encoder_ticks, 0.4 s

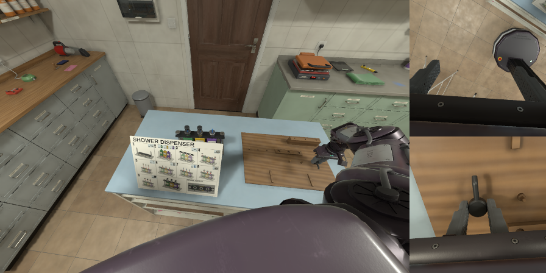R joints 56 67 -122 28 -35 43 -79, 286 -750 38, 0 0 -100, 40 92 0, 27. L joints 16 137 -16 111 -76 43 102, 326 481 458, 0 0 -100, 0 -100 0, 110. Torso joints 904. Base. Head -17 52. Camera 126 -25 748, 59 -18 -79, -30 -95 0
2681,2816,659,2365,1649,2534,1151,27,2234,3608,1862,3310,1180,2542,3213,110,904,0,0,2048,1850,2639

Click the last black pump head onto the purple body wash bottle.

2823,2895,652,2497,1536,2435,1079,0,2234,3608,1861,3311,1180,2542,3213,110,904,0,0,2048,1852,2639
